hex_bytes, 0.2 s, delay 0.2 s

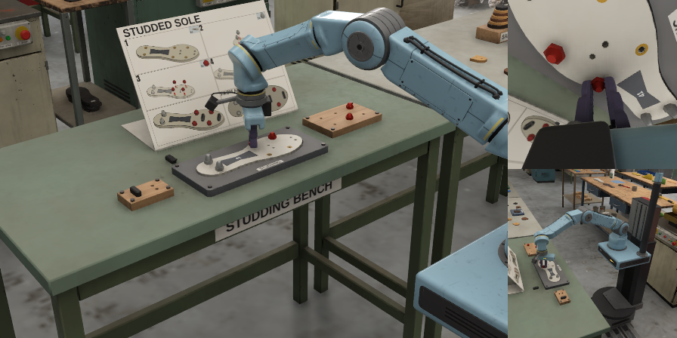R -21 690 1517, 0 100 0, 9 0 -100, 15. Base. Camera 1608, -1 45 89, 100 3 0

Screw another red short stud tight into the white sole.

8008008008008007EEA49800800800
